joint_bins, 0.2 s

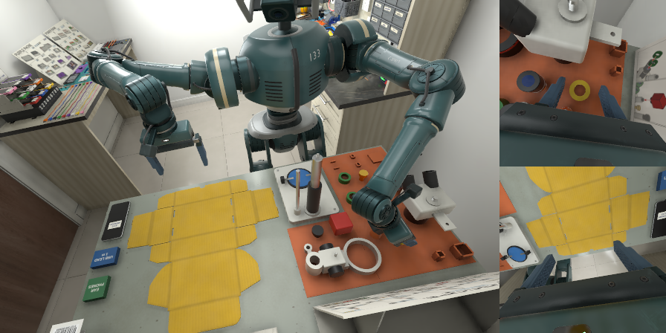R joints 1 109 15 123 -65 93 -144, 320 -358 246, 0 0 -100, 0 -100 0, 110. L joints 98 7 -129 70 -88 91 149, 528 181 45, 0 61 -79, 100 0 0, 64. Torso joints 403. Base. Camera 775 -187 667, -69 0 -73, 15 98 -14

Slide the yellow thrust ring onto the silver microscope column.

128 128 128 128 128 128 128 255 121 127 128 124 124 125 129 148 129 128 128 128
